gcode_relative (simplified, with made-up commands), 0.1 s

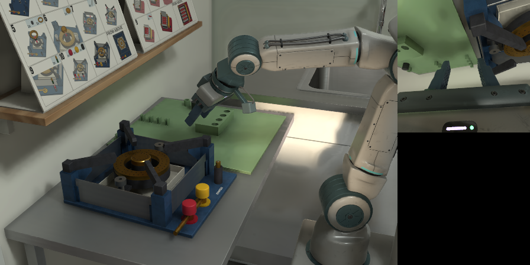R 436 42 143, 57 -19 -80, 30 95 -1, 48. Base. Camera 57 1060 623, 31 -85 -43, -94 -34 -1

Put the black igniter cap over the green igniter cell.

G91 G1 X9.1 Y-21.1 Z-2.0 A0.3 B1.2 C1.5 S48.5
